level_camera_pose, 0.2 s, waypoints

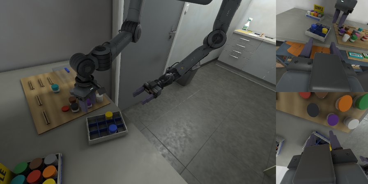R -166 453 417, 0 100 0, 34 0 94, 49. L 70 448 497, -74 21 -64, -66 0 75, 60. Base. Camera 527, 9 63 77, 99 -14 0
R458613354500600500534500594049 L518612374426521436434500575060 B500500500

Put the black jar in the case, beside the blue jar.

R447613356500600500532500595049
